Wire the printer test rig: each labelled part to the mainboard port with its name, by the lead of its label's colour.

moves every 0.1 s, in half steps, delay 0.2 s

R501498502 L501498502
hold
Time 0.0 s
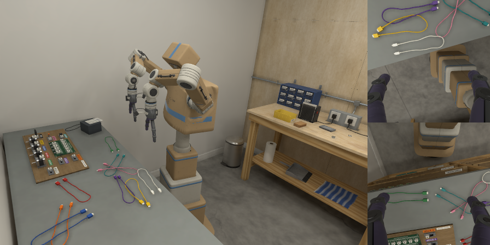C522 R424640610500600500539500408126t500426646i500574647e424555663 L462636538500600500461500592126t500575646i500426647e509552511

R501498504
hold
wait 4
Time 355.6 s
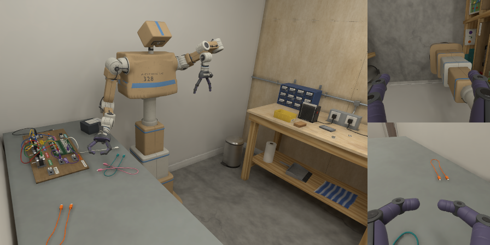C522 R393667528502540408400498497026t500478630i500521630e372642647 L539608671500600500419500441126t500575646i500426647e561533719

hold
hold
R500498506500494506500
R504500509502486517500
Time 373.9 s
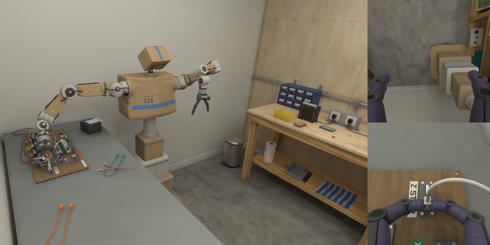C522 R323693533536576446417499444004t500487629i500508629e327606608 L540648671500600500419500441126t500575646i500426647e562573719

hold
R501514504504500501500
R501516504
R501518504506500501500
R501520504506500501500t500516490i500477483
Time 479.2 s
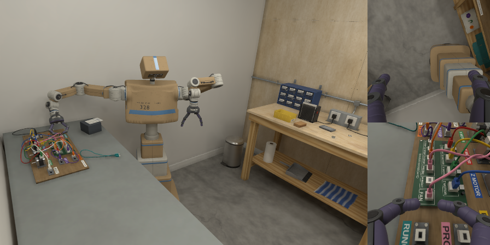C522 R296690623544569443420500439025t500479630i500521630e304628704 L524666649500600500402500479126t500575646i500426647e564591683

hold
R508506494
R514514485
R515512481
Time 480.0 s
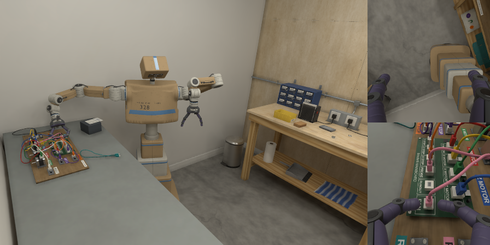C522 R300694619543570443420500440025t500479630i500521630e304630702 L524666649500600500402500479126t500575646i500426647e564591683

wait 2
Rt500505500i500495501
hold
Ri500495500
Rt500503500i500494500
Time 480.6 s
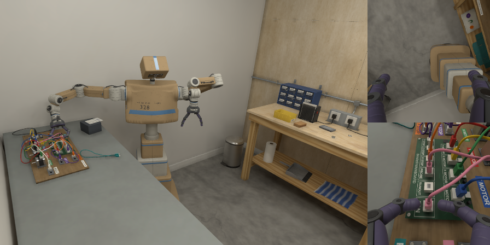C522 R300694618543570443420500440021t500482630i500519631e304630702 L524666649500600500402500479126t500575646i500426647e564591683

Ri500494500
Rt500503500i500495500
Rt500503500i500494500
Rt500504500i500499500
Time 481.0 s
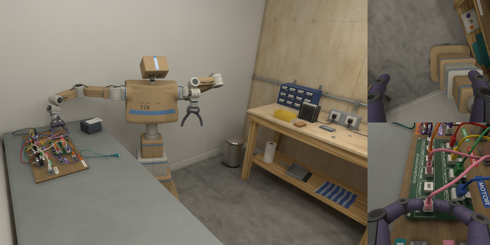C522 R300694618543570443420500440010t500485630i500512631e304630702 L524666649500600500402500479126t500575646i500426647e564591683

Rt500500499i500498499
Rt500505496i500489493
Rt500511492i500480486
Rt500515489i500475481
R503496503
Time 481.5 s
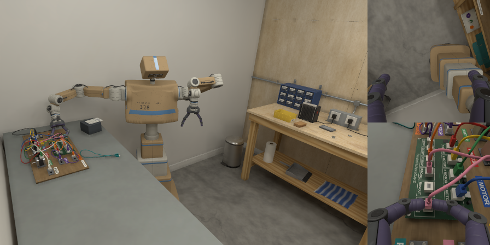C522 R300694618543570443420500440005t500488630i500510631e304630702 L524666649500600500402500479126t500575646i500426647e564591683

Rt500516490i500475482
hold
Rt500515490i500475481
hold
hold
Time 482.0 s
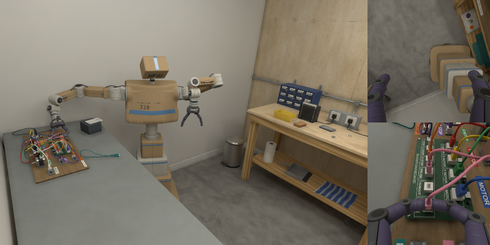C522 R300694618543570443420500440004t500489629i500510631e304630702 L524666649500600500402500479126t500575646i500426647e564592683

R503492503
R503488503
R503484503
R503478503
R503476503
R501476504
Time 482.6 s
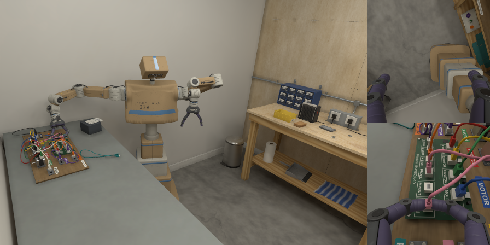C522 R300693618543570443420500440004t500489629i500510631e304630702 L524666649500600500402500479126t500575646i500426647e565592684

R500474502
R498462501496502499500
R498440501495502497500
R487420503489504493500
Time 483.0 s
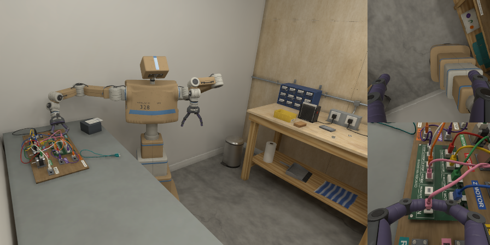C522 R300687618543570443420500440004t500489629i500510631e304628703 L524667649500600500402500479126t500575646i500426647e564591683

R474410504484508490500
R454412509484510490500
R434424519487506493500
R427456521494500499500
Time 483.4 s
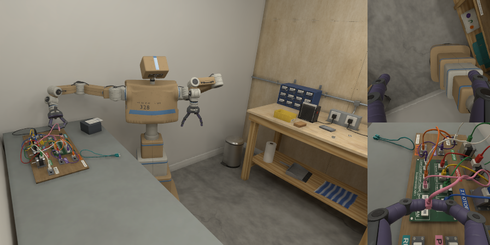C522 R296671618544562435418499443004t500489629i500510631e305623704 L524667649500600500402500479126t500575646i500426647e564591683

R429494520505496505500
R447536514512494511500
R467572510516492510500
R482586508515494508500
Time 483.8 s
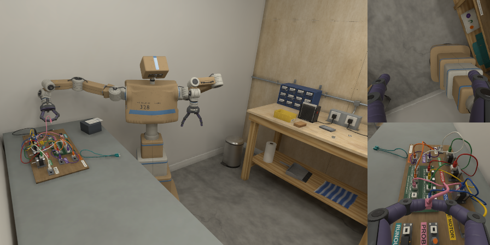C522 R281666622544562435418499443004t500489629i500510631e305613690 L524666649500600500402500479126t500575646i500426647e564591683

R490584506509496504500
R497564503503498503500
R501544502
R501522502
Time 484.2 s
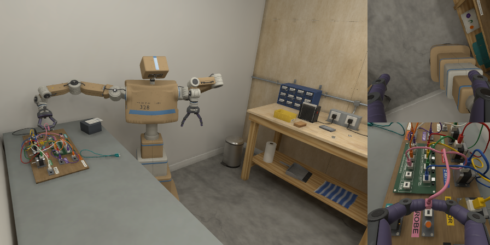C522 R277683623544569442421500439004t500489629i500510631e304621681 L524666649500600500402500479126t500575646i500426647e564592683

hold
hold
hold
R503510503502500500500e498506500
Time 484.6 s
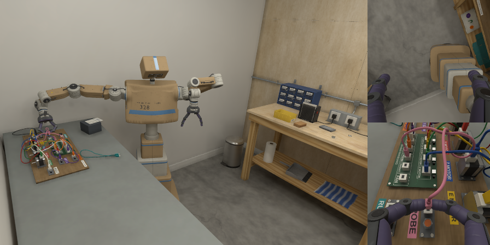C522 R277688623544569442420500439004t500489629i500510631e304624680 L524666649500600500402500479126t500575646i500426647e564592683

R503522503
R501520502i500474479
R501510502
R501504502500502502500
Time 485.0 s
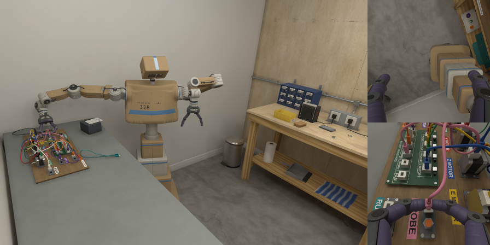C522 R277691623544569443420500439004t500489629i500510631e304626679 L524666649500600500402500479126t500575646i500426647e564591683

R503502503
R503502505
R501502502
R503504503
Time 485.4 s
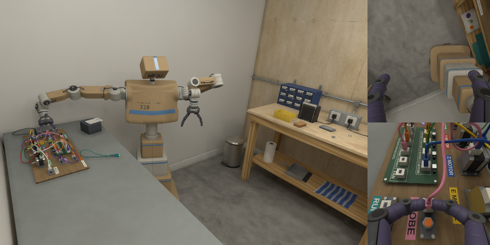C522 R277693623543569442420499440004t500489629i500510631e304627679 L524666649500600500402500479126t500575646i500426647e564591683

R503504503
R503504503502500500500
R503506503504500501500
R503508503506500501500
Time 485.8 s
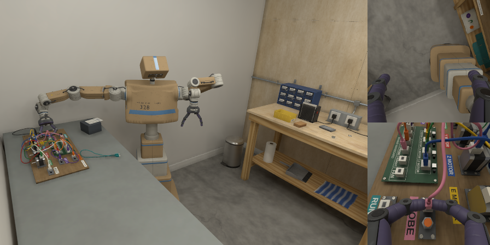C522 R277693623543570442420499440004t500489629i500510631e304628678 L524667649500600500402500479126t500575646i500426647e564591683

R503510503506500501500
R503508503505500503500
R503508503
R503506503503500503500
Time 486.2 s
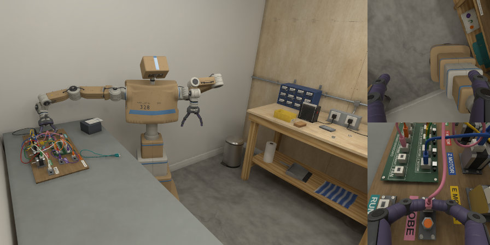C522 R277695623542572445420500440004t500489629i500510631e304627678 L524667649500600500402500479126t500575646i500426647e564591683

R503508503506500501500
R503510503506500501500 L501498502
R503512503506500501500t500514492
R503514503505500503500t500515490i500474481
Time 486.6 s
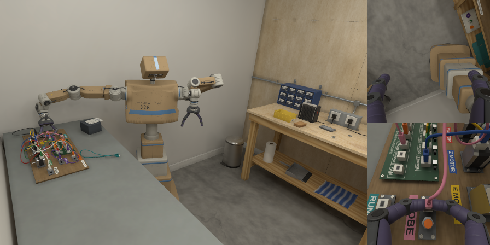C522 R277695623540574446420500440005t500489629i500510630e304627678 L524667649500600500402500479126t500575646i500426647e564591683

R503516503505500503500
hold
R504512501504500499500
hold
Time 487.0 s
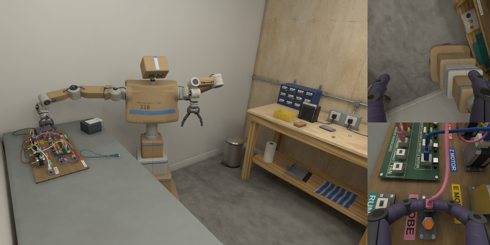C522 R277696623539576447420499440005t500490628i500511630e304627678 L524667649500600500402500479126t500575646i500426647e564591683

hold
R501504502t500511494i500479487
R501500502t500504498i500492497
R501498502t500499500i500501500
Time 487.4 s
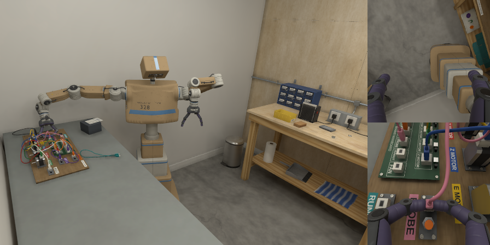C522 R277696623539576448420499439005t500490628i500511630e304626678 L524667649500600500402500479126t500575646i500426647e564591683

Rt500497500i500503500
R500496508t500495500i500505500
R495490513t500490501i500509500
R489480520t500492501
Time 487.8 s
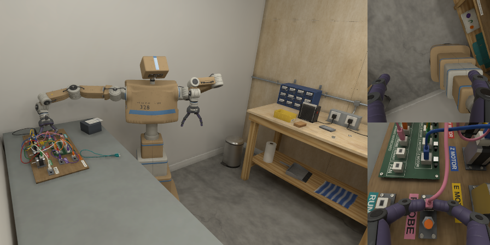C522 R277696623539576449420500440010t500486628i500514630e304626678 L524666649500600500402500479126t500575646i500426647e564591683

R488476524i500505500
R491480518t500499501
hold
hold
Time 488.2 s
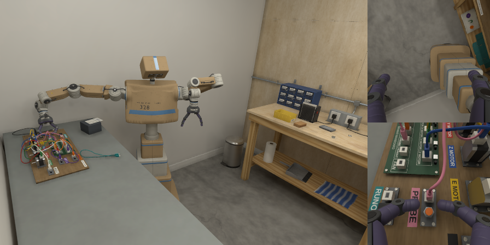C522 R274692627539577449420500440025t500479629i500521630e304623680 L524666649500600500402500479126t500575646i500426647e564591684

R504498501
hold
hold
R500486506
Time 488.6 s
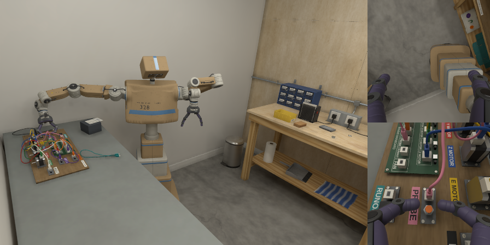C522 R274692627539576449420500440025t500479630i500521630e304623680 L524666649500600500402500479126t500575646i500426647e564591683

R498472508
R495450513500502500500
R492428515
R492404517498506501500
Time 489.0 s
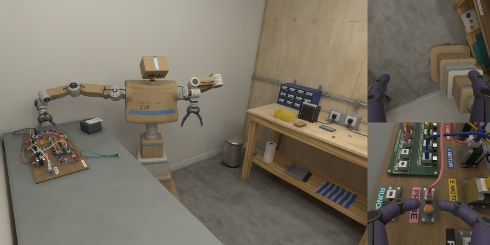C522 R273688628539577449420500440025t500479630i500521630e304620681 L524666649500600500402500479126t500575646i500426647e564591683

R494394517500508502500
R494394515505512505500
R495406511515516508500
R497424505524522510500
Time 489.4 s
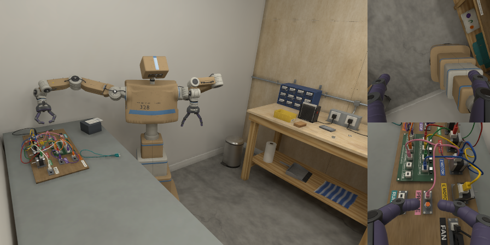C522 R271667631534578448417499445025t500479630i500521630e307606685 L524666649500600500402500479126t500575646i500426647e564591683

R500440500534526513500
R505454495538528514500
R510460494540528514500
R512464493534526513500
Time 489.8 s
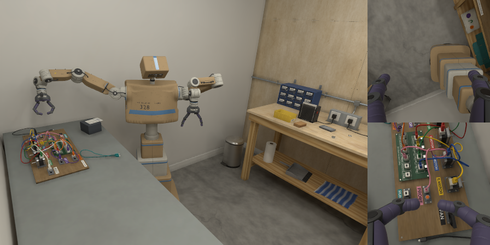C522 R270655631518591462408502461025t500479630i500521630e313593681 L524666649500600500402500479126t500575646i500426647e564591683

R515464491530522512500
R512470495520516509500
R509476498511510507500
R503486503503504503500
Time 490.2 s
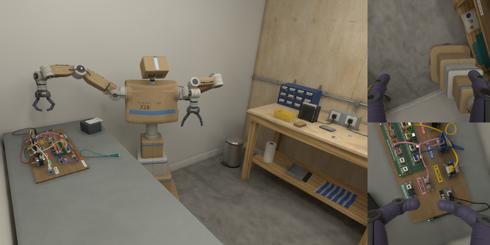C522 R272648629505598481403501476025t500479630i500521630e321585671 L524667649500600500402500479126t500575646i500426647e564591683

hold
hold
hold
R503496503 B499499501
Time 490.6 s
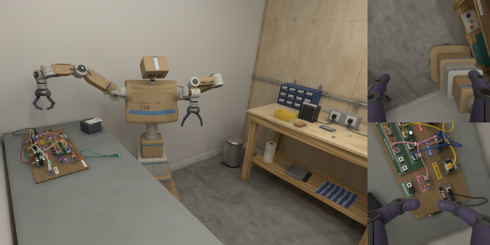C522 R272647629504598482402500478025t500479630i500521630e322584670 L524666649500600500402500479126t500575646i500426647e564591683

B493495509
B482487522
B471480535
B466476541
B467477540
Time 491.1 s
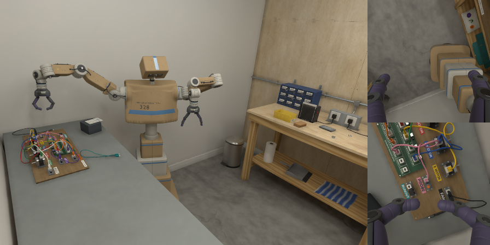C522 R272647625504598483403500474025t500479630i500521630e318584669 L523667656500600501403500475126t500575646i500426647e560591696

B475482531
B487491516
hold
hold
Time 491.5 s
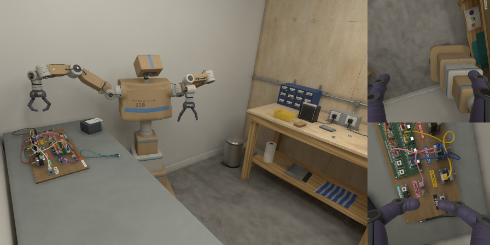C522 R269647619507598483407500464025t500479630i500521630e314584666 L516666675500600500406500465126t500575646i500426647e551592714

hold
hold
hold
hold
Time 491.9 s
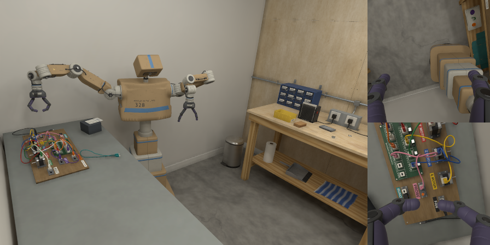C522 R271647618506598483407500464025t500479630i500521630e313584666 L517667674500600500406500465126t500575646i500426647e551591714

hold
hold
hold
hold
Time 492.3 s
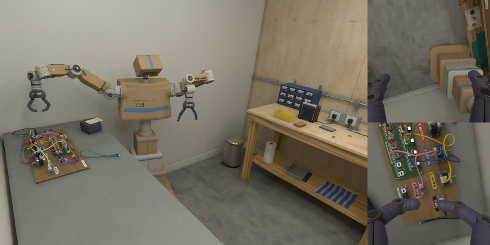C522 R270647619506598483407500464025t500479630i500521630e313584666 L516666674500600500406500465126t500575646i500426647e551591714

R500498508500490502500
R499502514498478501500
R497506522497458503500
R495510528497442505500
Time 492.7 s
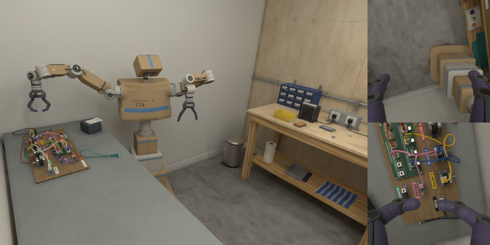C522 R270647619507598483408499460025t500479630i500521630e313584667 L516666674500600500406500465126t500575646i500426647e551591714

R494512532496430507500
R494514532494424509500
R492516531494424509500
R492516533494424507500
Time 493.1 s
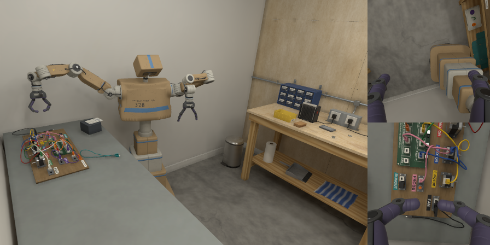C522 R269650624510598484434495425025t500479630i500521630e312583672 L516666674500600500406500465126t500575646i500426647e552591714

R492518533492422506500
R492518531492420506500
R492516531492422508500
R491514529490424508500
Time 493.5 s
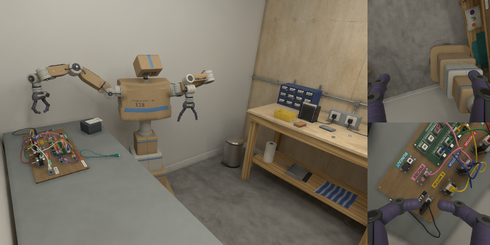C522 R267655631514598486485488402025t500479630i500521630e310583676 L516666674500600500406500465126t500575646i500426647e551591714

R491514529490424508500
R491516529490422506500
R491516527488422505500
R492516525486424505500
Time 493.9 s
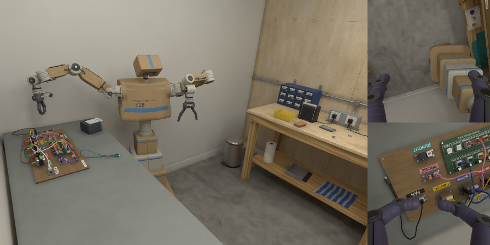C522 R265658636516598487540482410025t500479630i500521630e309583678 L516666674500600500406500465126t500575646i500426647e552591714

R492516525486424507500
R492516525486424507500
R492518525484422504500
R492518525484422504500
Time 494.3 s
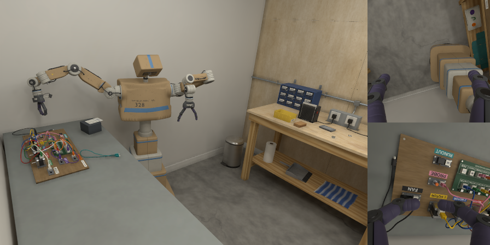C522 R263663641519597488582478447025t500479630i500521630e308585679 L516666674500600500406500465126t500575646i500426647e551591714

R492518525483424504500
R492518523483422502500
R492518523483424502500
R494518523483424502500
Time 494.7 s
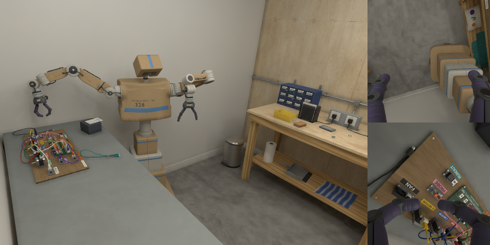C522 R261667645523597489597477501025t500479630i500521630e305588680 L516666674500600500406500465126t500575646i500426647e552591714

R497518522481426501500
R497520522480426499500
R496522524480426499500
R496522524480424499500
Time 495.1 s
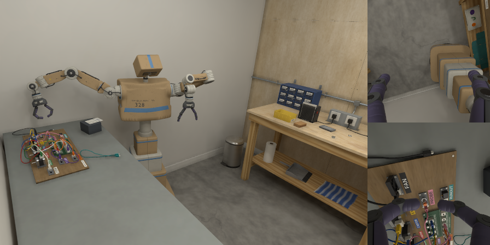C522 R260671650528595491582481555025t500479630i500521630e301594681 L516666674500600500406500465126t500575646i500426647e552591714

R497522522480426499500
R497522522480426497500e478550505
R499522520480426497500e478554505
R499522520478426497500
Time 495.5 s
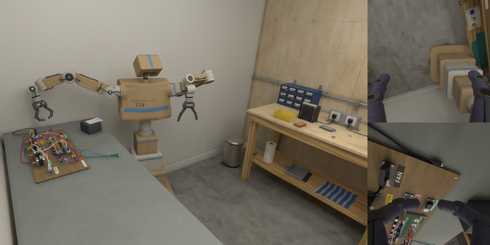C522 R259677654534594494540492591025t500479630i500521630e297602682 L516666674500600500406500465126t500575646i500426647e552592714

R499522520478428497500
R499522520479426495500
R500522516479428495500
R501524515477428492500
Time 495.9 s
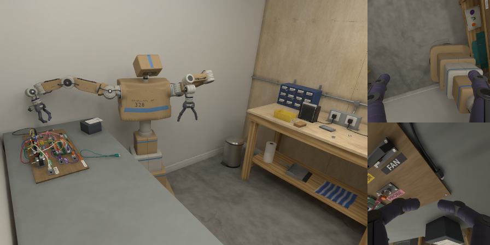C522 R258682658538592499488506599025t500479630i500521630e294612683 L516666674500600500406500465126t500575646i500426647e552591714

R501528513481440493500
R502530509484454496500
R500526506492474498500e501514488
R501520504496488499500e501506488
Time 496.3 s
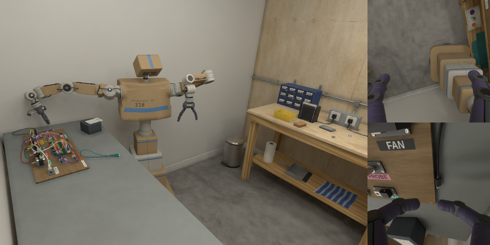C522 R258688660542591504445521581025t500479630i500521630e293621682 L516666674500600500406500465126t500575646i500426647e552591714

R501510504
hold
hold
hold
